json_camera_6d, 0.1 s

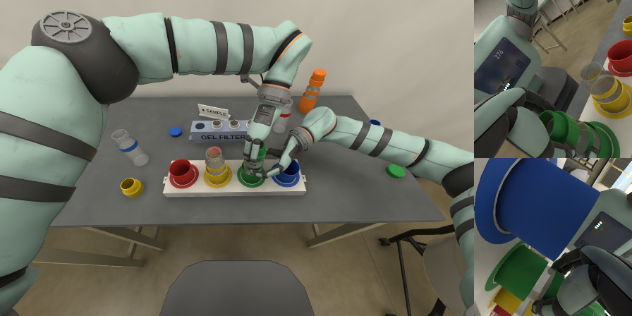R 48 13 422, -95 9 30, -11 80 -59, 41, tips 12 13 105, 17 67 105, 3 67 105. L 42 -17 378, 1 59 80, 36 -75 55, 42, tips 13 -9 104, 19 -64 105, 4 -64 105. Base. Head 0 43. Camera 441, 0 -59 -81
{"right": {"position": [0.048, 0.013, 0.422], "rotation": [0.290, 0.589, 0.754, -0.107, 0.803, -0.586], "gripper": 0.041, "thumb": [0.012, 0.013, 0.105], "index": [0.017, 0.067, 0.105], "middle": [0.003, 0.067, 0.105]}, "left": {"position": [0.042, -0.017, 0.378], "rotation": [-0.932, -0.285, 0.223, 0.361, -0.753, 0.550], "gripper": 0.042, "thumb": [0.013, -0.009, 0.104], "index": [0.019, -0.064, 0.105], "middle": [0.004, -0.064, 0.105]}, "base": [0.000, 0.000, 0.000], "head": [0.000, 0.751]}

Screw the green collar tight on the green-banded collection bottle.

{"right": {"position": [0.047, 0.013, 0.422], "rotation": [0.291, 0.588, 0.755, -0.107, 0.804, -0.585], "gripper": 0.026, "thumb": [0.015, 0.045, 0.096], "index": [0.017, 0.045, 0.100], "middle": [0.003, 0.054, 0.102]}, "left": {"position": [0.042, -0.018, 0.379], "rotation": [-0.662, -0.609, 0.438, 0.750, -0.536, 0.388], "gripper": 0.027, "thumb": [0.014, -0.037, 0.098], "index": [0.018, -0.046, 0.101], "middle": [0.004, -0.053, 0.102]}, "base": [0.000, 0.000, 0.000], "head": [0.000, 0.751]}
